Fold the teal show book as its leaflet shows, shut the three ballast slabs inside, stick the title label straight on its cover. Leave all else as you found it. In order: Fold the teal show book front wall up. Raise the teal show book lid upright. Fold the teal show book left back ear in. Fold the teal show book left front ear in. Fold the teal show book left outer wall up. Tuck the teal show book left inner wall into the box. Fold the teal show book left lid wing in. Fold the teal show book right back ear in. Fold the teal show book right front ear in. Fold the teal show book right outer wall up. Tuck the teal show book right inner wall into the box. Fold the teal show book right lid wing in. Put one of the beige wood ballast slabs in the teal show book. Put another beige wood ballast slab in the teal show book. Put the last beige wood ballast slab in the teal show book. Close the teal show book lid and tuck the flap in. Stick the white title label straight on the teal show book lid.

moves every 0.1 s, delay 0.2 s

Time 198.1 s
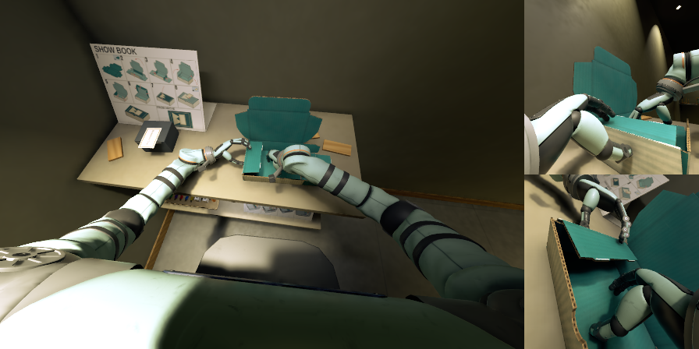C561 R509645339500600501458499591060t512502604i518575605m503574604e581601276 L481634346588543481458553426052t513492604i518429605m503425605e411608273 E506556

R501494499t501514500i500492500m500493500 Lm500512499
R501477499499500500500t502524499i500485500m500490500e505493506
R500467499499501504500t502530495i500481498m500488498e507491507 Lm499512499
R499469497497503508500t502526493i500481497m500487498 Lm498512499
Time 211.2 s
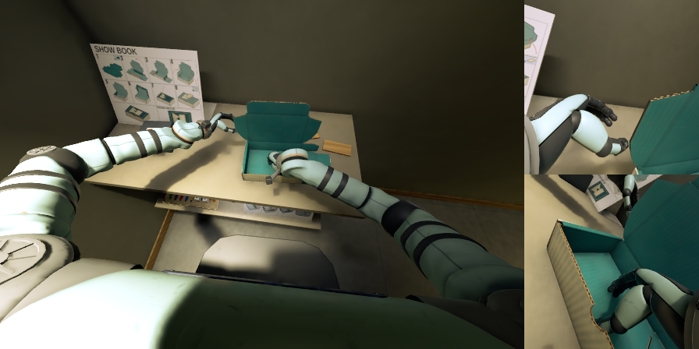C561 R509645337500600501465499594050t513508605i518570606m504570605e581601276 L474623372586550508508503400032t513482604i518438605m503438605e394574295 E506556

L498500484501500500500e490506488
Ri500503500 L497501483504499499500t501502501
L500503482506499499500t500504501
L503504482508500499500t500505501
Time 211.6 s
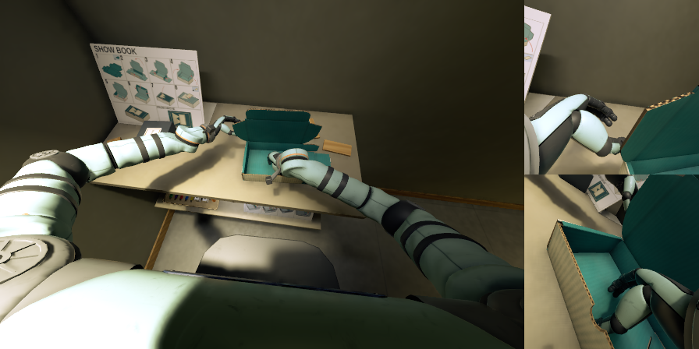C561 R509645337500600500465500594050t513508605i518570605m503570605e581601276 L476623367586550509508504400030t513480604i518438605m503438605e393576293 E506556

L505503486508504500500
L507500491507510501500t500508501
Rt498500500 L509498495504515502500t500509501
L511497497502517503500t500511501
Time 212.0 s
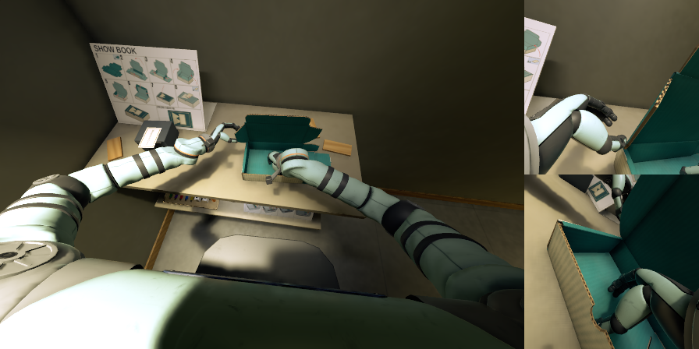C561 R509645337500600500465500594050t513508605i518570605m503571605e581601276 L476625361587548513507514401027t513478604i518438605m503438605e391585284 E506556

Rm501502502 L511496498501517503500t500511501
L512495498500517503500t501510500
L513494499500516503500t501505500
L513494500500513503500t501498500
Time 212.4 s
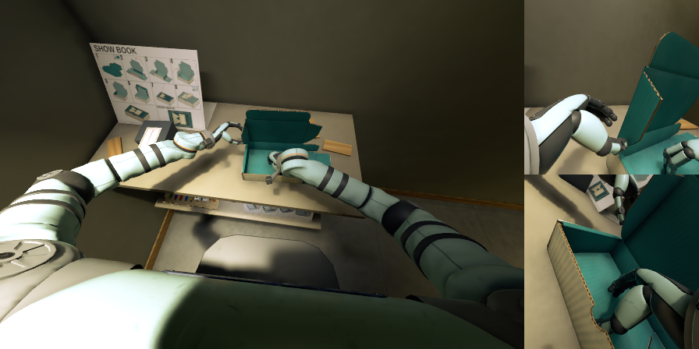C561 R509645337500600500465500594050t513508604i518570605m503570605e581601276 L480624358586551494483519403033t512484605i518438605m503438605e393583288 E506556

Rt497501500m500503502 L515495501500508502500t500493500i500499500m500505500
L517497501
L514498501t500499500m500505500
L511499500t500494499i500506499m500502499
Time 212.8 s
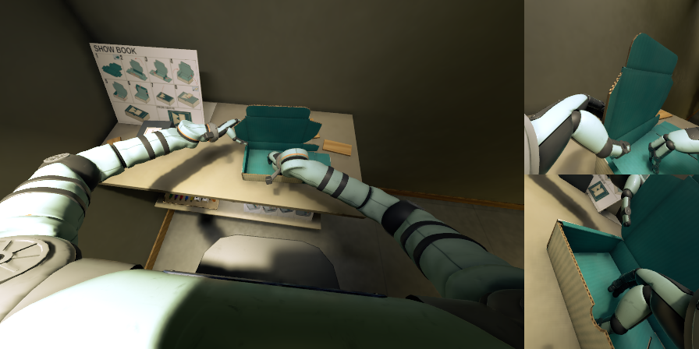C561 R509645337500600501465499594050t513508604i518571605m504570605e581601276 L486622358581554479464518408036t513486605i517437605m503439605e397579295 E506556

Ri501502500 Lt500492499i500508499
Rm502504502 L509500498
Lt500494499m501503499
L508500498
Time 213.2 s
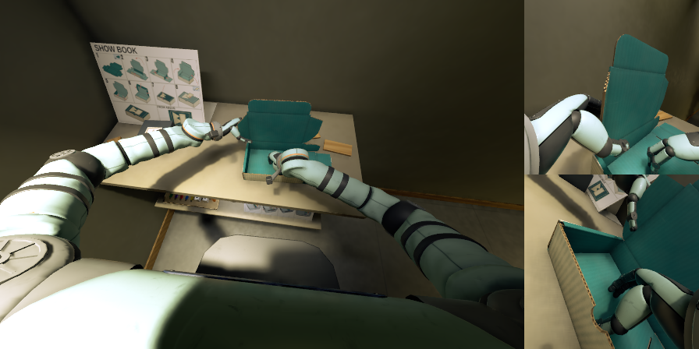C561 R510645337500600501466499594051t512508604i517571605m503570605e582601276 L489621358581554479464518408034t513484604i517435605m503439605e399578296 E506556

hold
L508500498
Rt498502501i501500500
Ri501500500m503505502 L508500498
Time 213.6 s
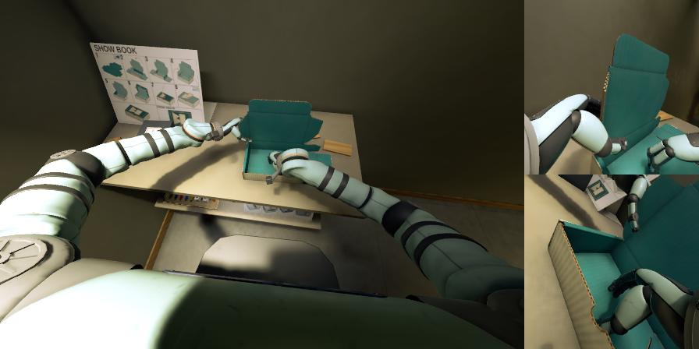C561 R510645337500600501466499594051t513508604i518572605m503570605e582601276 L489621358581554480465518408031t513481603i517435605m503439605e399579296 E506556

Ri500499500
hold
Rt500503500i499497500m501500501
Rt501508499i499494500m500498500 Lt499498500
Rt501514498i499490499m500495499
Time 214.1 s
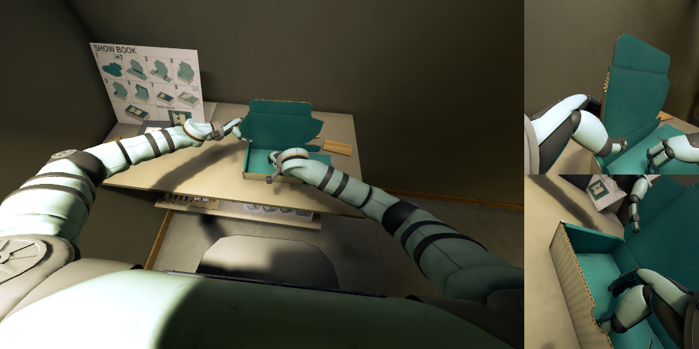C561 R510645337500600500466500594051t512508605i518571605m504570605e582601276 L490621358581554480465518408031t513481603i517435605m503439605e400579296 E506556

Rt502516498
Rt502514499i500491500m500497500
Rt502510499i500493500
Rt502507500i501495500m500502500 Lt500496500i501508499m500505499
Rt502504500i501497500m500503500
Rt502503501m500503501 L504500498
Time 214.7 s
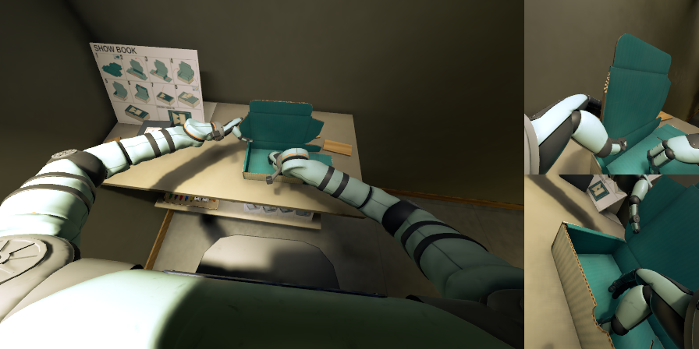C561 R510645337500600500465500594047t511509604i517571605m504566604e582601276 L490621358581554480465518408032t512481603i517435605m503439605e400579296 E506556

Rt502502501i501498501m500503501 L503500498t501496500i501509499
L503500498t501495500i500510499m501506499
Ri500499501 L500500497t501494500i500509499
Rt501501500 L497500497t501494499i500510499m501507498
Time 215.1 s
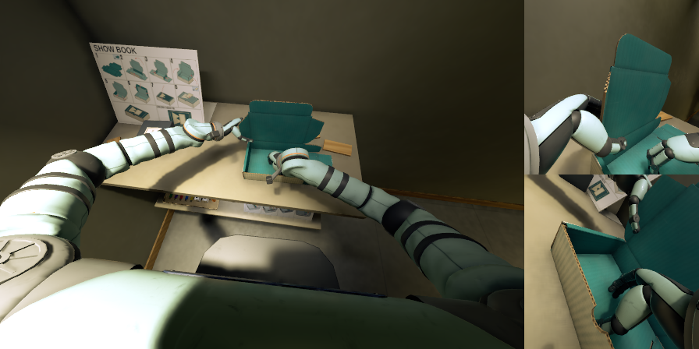C561 R510645337500600500465500594048t511508604i517570605m504568605e582601276 L489622358581554479465518408031t512480604i517435605m503439605e399579296 E506556

L494500498t501496499i500509498m500505498
L491500499t501500500i500507499
L490501499499498500500t501503501i500505499m500503499
L489502500499494500500t500505501i500502500
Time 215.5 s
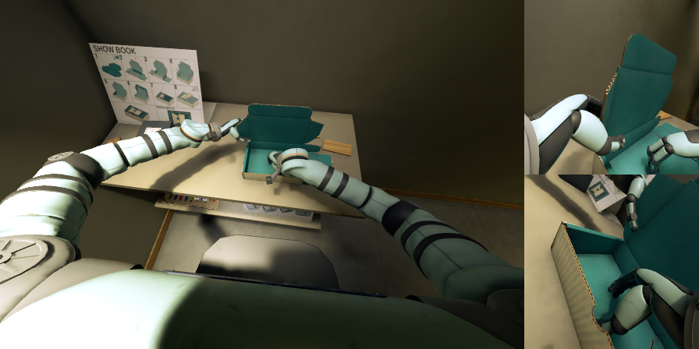C561 R509645336499600500465500594048t512508604i517570605m504568605e581601276 L487622358581554479464518409025t512476603i518437605m503440605e398579295 E506556

L489503500499492499500t500506501i500500501m500497501
Ri500499500 L489503500500491498500t500504501
L483501500500492499500
L473497499m500499500
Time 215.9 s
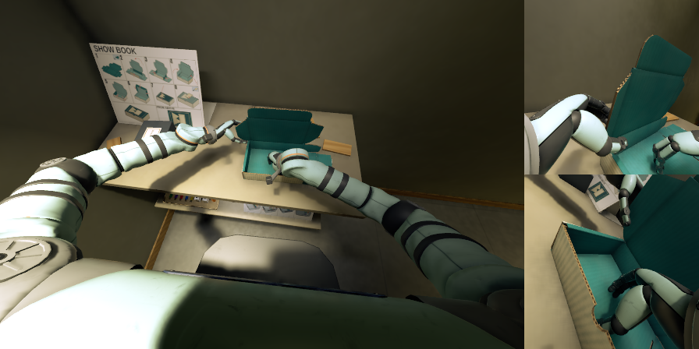C561 R509645337499600500465499594048t511509604i517571605m504568605e581601276 L482623358584553486472518406030t513482604i518437606m503440605e395580292 E506556

L467490498
L467483496
L477484496
L491492499
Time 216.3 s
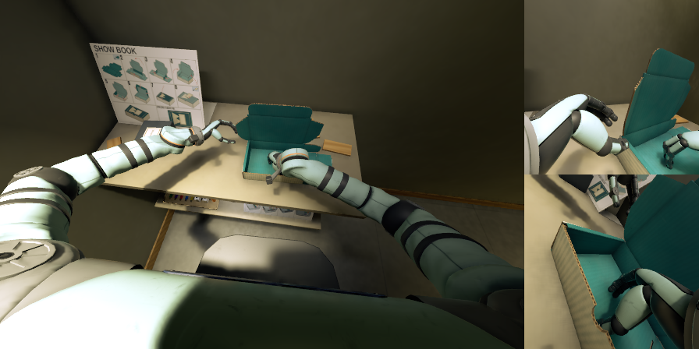C561 R509645337500600500465500594049t511508604i517571605m504568605e581601276 L470620357585553490478518404032t513483605i518439606m503438605e388578286 E506556

L499498501
hold
hold
L507499518496495499500
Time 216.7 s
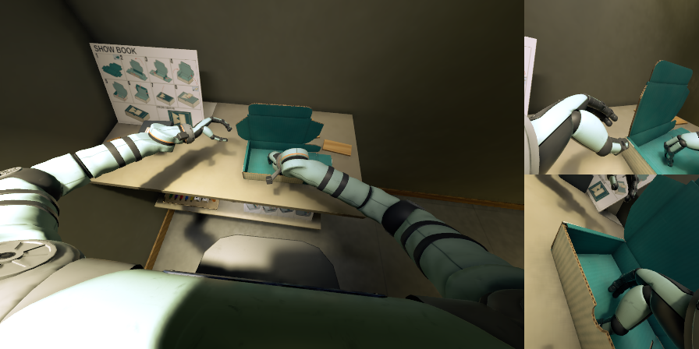C561 R509645337500600500465500594049t511509604i517571605m504568605e581601276 L466617357585552490478518404032t513483605i518439606m503438605e384575283 E506556

L514499534493490498500
L520500529494491499500
L522502515496494500500
L521503504
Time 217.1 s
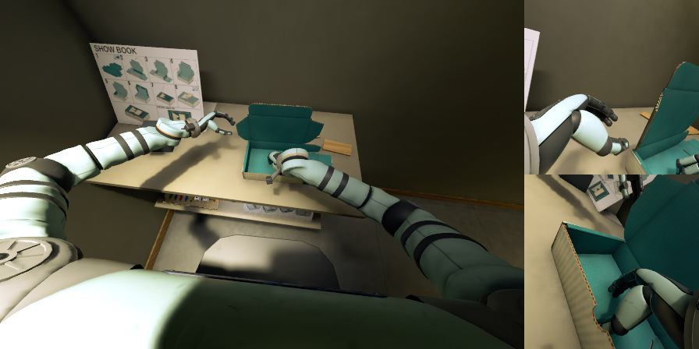C561 R509645337500600500465500594049t511508604i517571605m503568605e581601276 L470617366586550494486512402032t513483605i518439606m503438605e388574289 E506556

L518503497
L512502492503499500500
L506501488505500500500
L504501487505503500500
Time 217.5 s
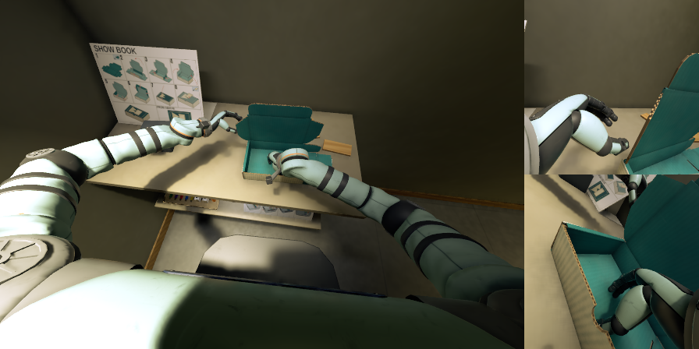C561 R509645337500600500465500594049t511508604i517570605m504568605e581601276 L478619367587550496490510401032t513483605i518439606m503438605e393574294 E506556

L505501489505507501500
L508501492504511501500t500503500
L509501494501512502500
L506500496500508502500t500505500
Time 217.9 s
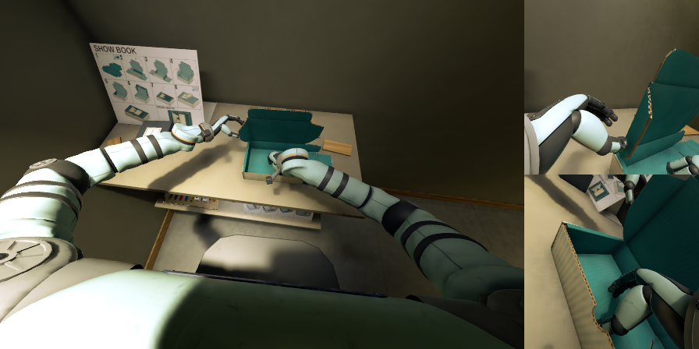C561 R509645337500600500465500594049t511508604i517570605m504568605e582601276 L480619362586551494483518403029t513480604i518439606m503438605e392578290 E506556

L503499499t500506501
Lt501506501
Lt501506501
Lt502505501
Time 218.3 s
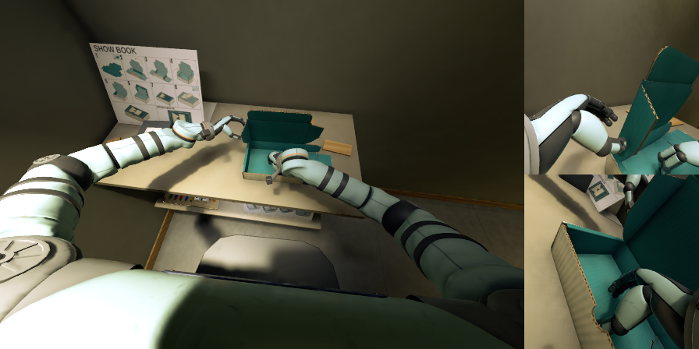C561 R509645337500600500465500594049t511508604i517570605m504568605e581601276 L482619360584553486473518405030t512481604i518439606m503438605e394578292 E506556

L503500499500501500500
L507500498500505501500t502505500
L512500496499509502500t503504500
L515500496500509502500
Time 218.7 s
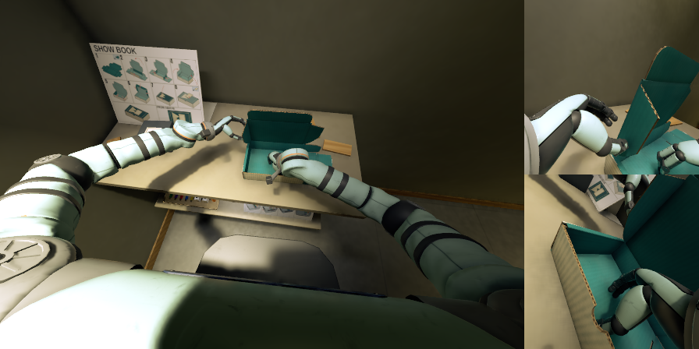C561 R509645337500600500465500594049t511508604i517570605m504568605e582601276 L482620360584553485471518406032t512483605i518439606m503438605e394578293 E506556

L516499498500506501500t502498500i500505499m500503500
L516498499t501495500m500505500
L515499500t500492500i500506500m500505500
L511499499t501500500i500500501m500505500
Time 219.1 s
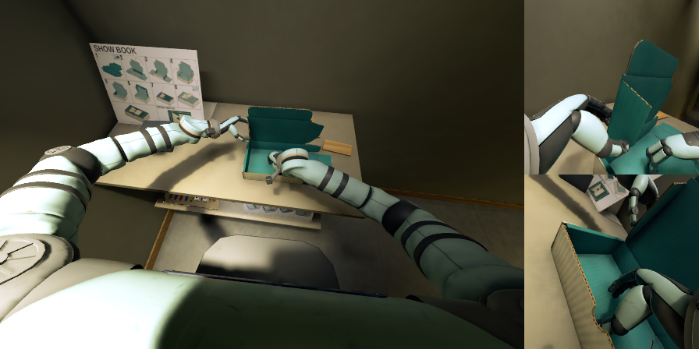C561 R509645337500600500465500594049t511508604i517570605m503568605e581601276 L488620358580554475461517410033t512486604i518441605m503439605e398576297 E506556

L506499499t501495499i500503499m500501499
L504499500t502495499i500504498
L504499500t502492499i500507498m500502499
hold
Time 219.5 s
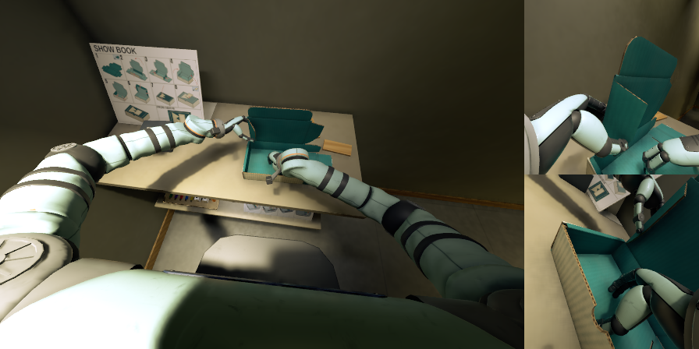C561 R509645337500600500465500594049t511508604i517570605m503568605e582601276 L491620358580554475461517410027t512483604i518442605m503444605e400576298 E506556

L503499500t502493499i500506499
L503499500t502492499i500506499m500502500
Lt502491499i500506499m500502500
Lt502490498i500507499m500502500
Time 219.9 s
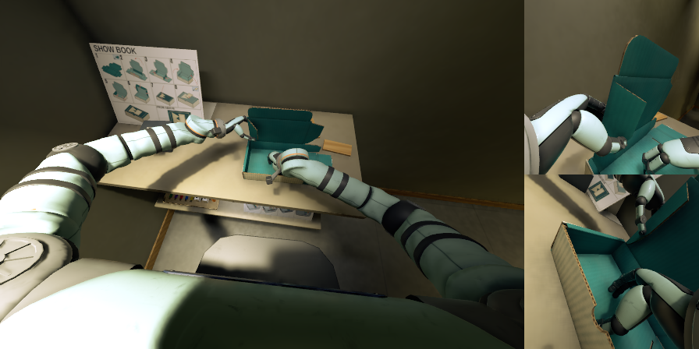C561 R509645337500600500465500594049t511508604i517570605m503568605e582601276 L492620358580554476461517410022t512480604i518445605m503446604e401576299 E506556

Lt501489497i500509498m500503499
Lt501489497i500510498m500504499
Lt501489497i500510497m500504499
Lt501489497i500510497m500504499
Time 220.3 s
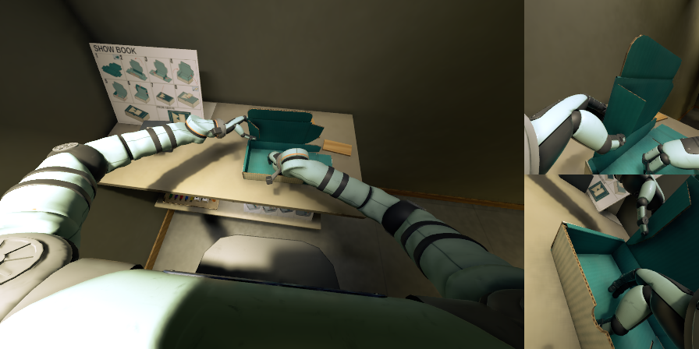C561 R509645337500600500465500594049t511508604i517570605m503568605e582601276 L492620358580554476461517410014t513475603i518448605m503448604e401576299 E506556

Lt501489497i499510497m500504499
L501499500t501490497i499510497m500504499
Lt501490497i499511496m500505499
Lt501489496i500511496m500505499
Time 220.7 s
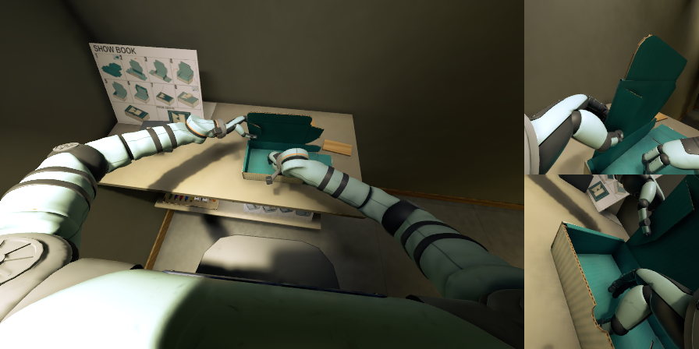C561 R509645336500600500465500594049t511508604i517570605m504568605e581601276 L492620358580554476461517410005t513469602i517452604m503452603e401576299 E506556

L500499499t501487495i500512495
Lt501490497i500509497
L499499499t500496499i499503499m500501499
Lt500501500i499499500m500499500
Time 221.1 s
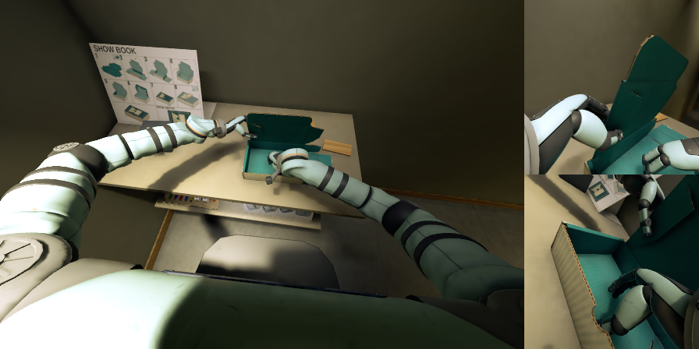C561 R509645336500600500465500594049t511508604i517570605m504568605e581601276 L492620358580554476461517410003t513469603i518453604m503453604e401576299 E506556

L498500499i499499500m500498500
L497500499t500502500i500498500m500498500
L494500500t500502499i500499499m500498499
L491500501t500505499i500496499m500494499
L490500501t500510500i500492499m501490499
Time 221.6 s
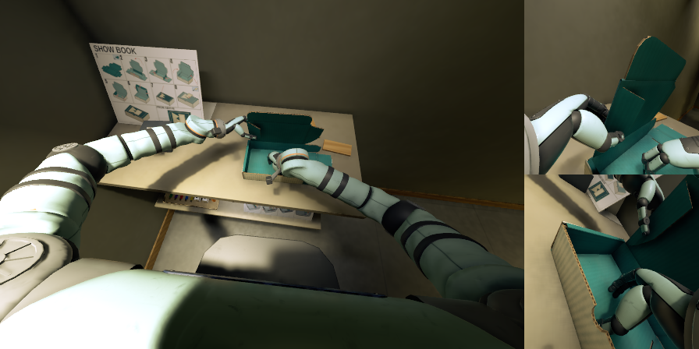C561 R509645337500600500465500594049t511508604i517571605m504568605e581601276 L492620358580554476461517410011t513472604i517448605m503450605e400576299 E506556

L489499501500499500500t500511501i501492500m501489501
L486499502500495499500t500510501i501493500m501493501
L482499502500490498500t500504501m500498501
L475496501t500499501i500500501
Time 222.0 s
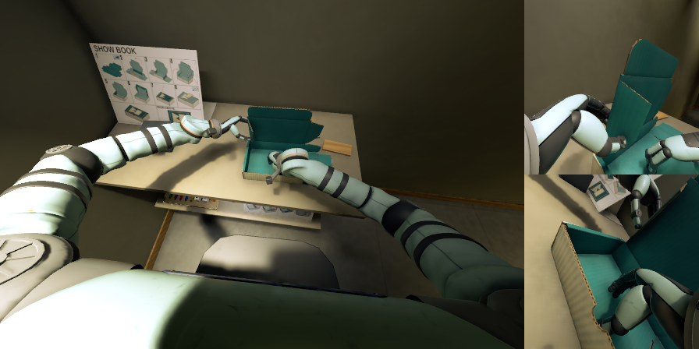C561 R509645337500600500465500594049t511509604i517571605m504568605e581601276 L487620358580554476461518409029t513481603i517439605m503440604e398576297 E506556

L467493500500498499500
L467487499i500503500
L471483498i500502500
L483487498
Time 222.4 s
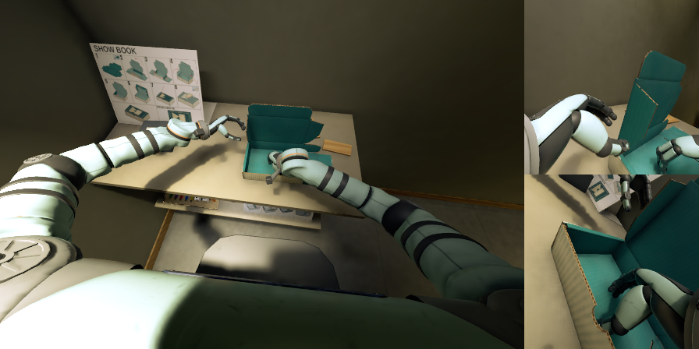C561 R509645337500600500465500594049t511509604i517571605m504568605e581601276 L476618359583553484470518406034t513484605i518437605m503438605e391576291 E506556

hold
hold
hold
hold
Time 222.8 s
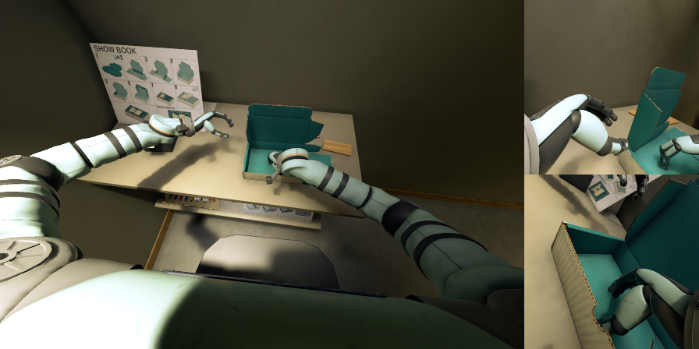C561 R509645337500600500465500594049t511508604i517571605m504568605e582601276 L468613358584553484470518406033t513483605i518439605m503438605e386571288 E506556

hold
L502497502501499500500
L504492507504496499500
L507486512508492497500e502505499
L508480518511488497500e503507498
L507476522512484498500e504511497
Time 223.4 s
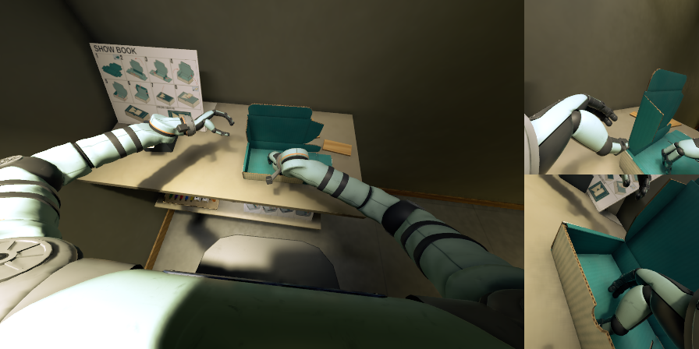C561 R509645337500600500465500594049t511508604i517571605m504568605e581601276 L469612360584552487473521406032t513483605i518439605m503438605e386572288 E506556

L503475523511480499500
L497478522509478503500e505518493
L492483518504477507500e505520492
L488492510497479511500e506521491
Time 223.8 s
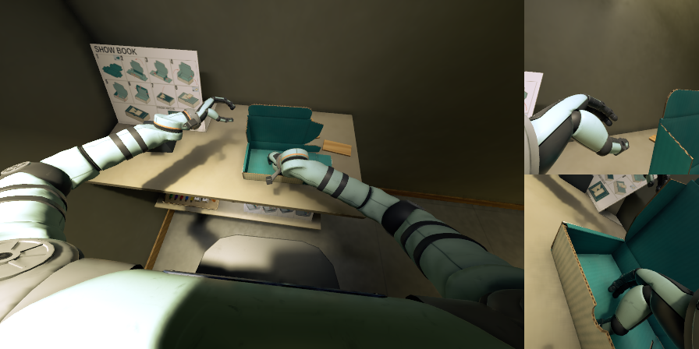C561 R509645337500600500465500594049t511508604i517571605m504568605e581601276 L471603370585550516495538407032t513483605i518439605m503438605e387576287 E506556

L485500499492484515500e507522489
L486507486487491519500e507521487
L489511474484500521500e507520487
L491511464483509522500e506519487
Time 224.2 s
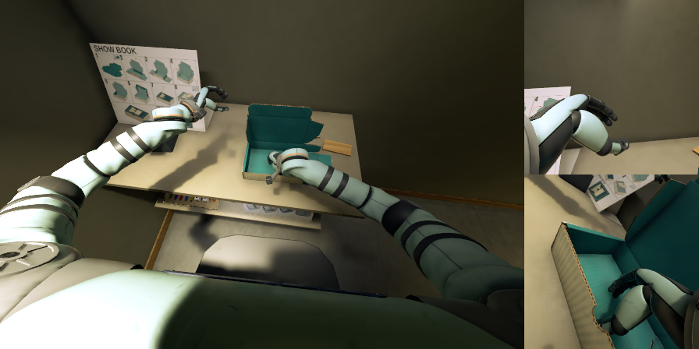C561 R509645337500600500465500594049t511508604i517571605m504568605e581601276 L465599375568563538516537409032t513483605i518439605m503438605e389584283 E506556

L492509458484515521500e506517487
L492506456487520519500e505514488
L493502457490523516500e504511489
L493500462492522513500e503509491
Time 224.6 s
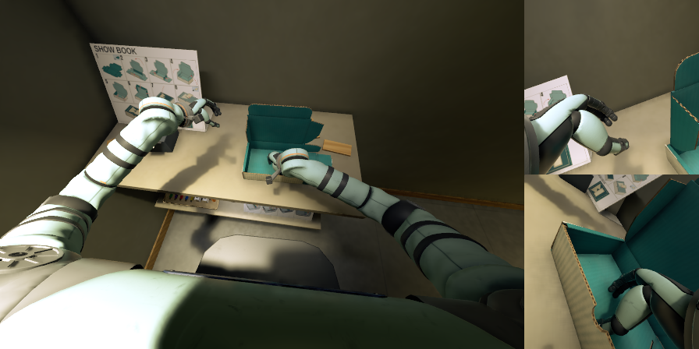C561 R509645337500600500465500594049t511508604i517571605m504568605e581601276 L459605359546588514498517401032t513483605i518439605m503438605e392592277 E506556

L493499470495520511500e503507494
L494499479497516508500e502505496
L497498488498509504500e501502498
hold
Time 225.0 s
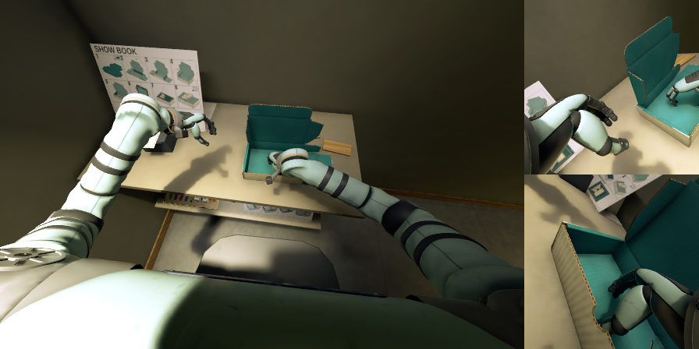C561 R509645337500600500465500594049t511509604i517571605m504568605e581601277 L455606342528596493465503407032t513483605i518439605m503438605e394597272 E506556

L500500500499501501500
hold
hold
R503491496 L512513492t500502500i500498500m500499501
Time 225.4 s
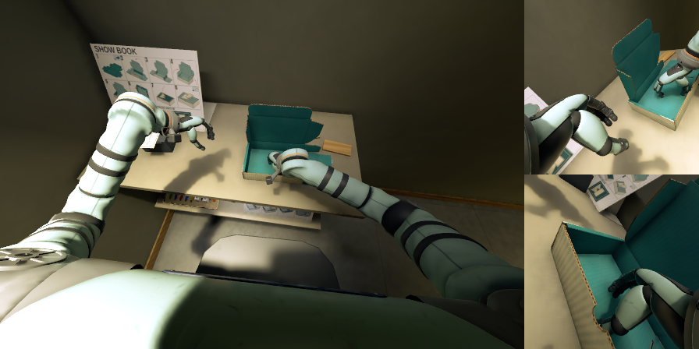C561 R509645337500600500465500594049t511509604i517571605m504568605e581601277 L454605338523597489457500410032t513483605i518439605m503438605e394598271 E506556

R504471493 L523528483t500507500i500492500m500493501
R506457489500501500500t501499500i501500500m500501500 L527532479t500509500i500491500m500492500e520525479
R512455484 L525529479e521523479
R521462482500502502500i500501500 L515516486
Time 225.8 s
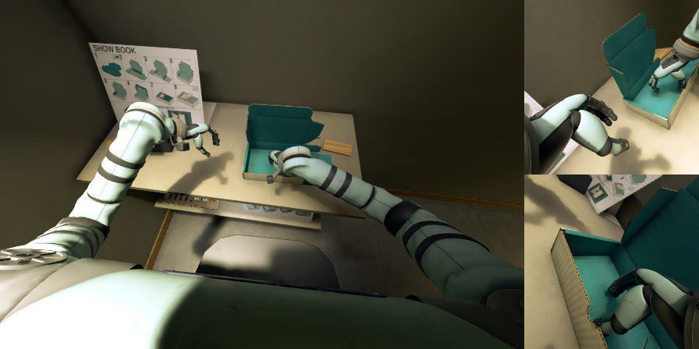C562 R510639334500600499465500594048t512509604i517570605m504570605e583601275 L459612334523597488457500410036t513485605i518436606m503436606e397601267 E506556

R531472483499503505500e531491488 L505504495
R540484486497503507500
R545492489496503508500 L504500500
R547495489497503509500 L523499497
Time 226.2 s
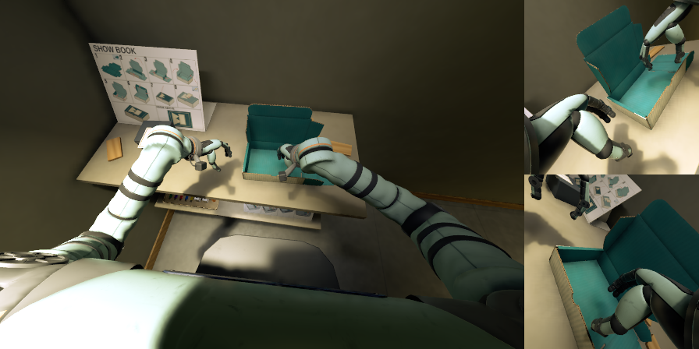C561 R519623328496600500468499595050t513508604i518571605m504571605e592598273 L466620329523597489457500410050t513492605i518430605m503430605e402608261 E506556

R548496488497504509500 L542499495
R548497488497504509500 L550499494e535510516
R545498492497503509500t500502500i500497500m500497500 L550499496t500503500i500496500m500496500e538509516
R533504509497504510500t500506500i500496500m500498500 L546503505503503504500t500505500i500495500m500495500e537504521
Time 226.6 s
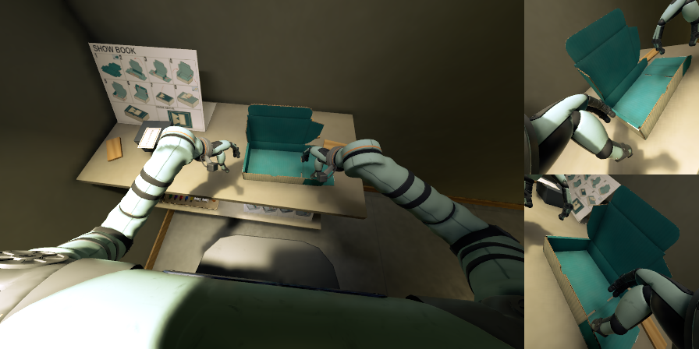C561 R538621323483598495472500596050t513508604i517571605m504571605e611592258 L475620328523597489457500410050t513492605i518430605m503430605e408609265 E506556

R519510528498505511500t500502500i500498500 L540508515505507508500
R512513537498506511500t500507500i500496500m500498500 L532511523506509510500
R511514537498506510500t500499500i500501500m500499500 L525514526507509511500m500499500
R512513536499506510500i500501500 L518521522507508509500
